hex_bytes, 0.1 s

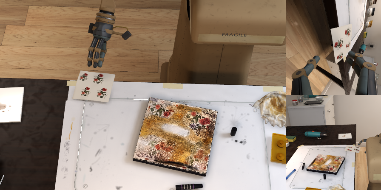R -147 1189 865, -21 60 -78, -18 -80 -57, 66, tips 0 -40 123, 10 41 123, -10 38 123. Camera 1199, 0 85 53, 100 0 0

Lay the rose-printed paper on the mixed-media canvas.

7FF7EE80579D80581D7278007F18008007EB8008007F4800
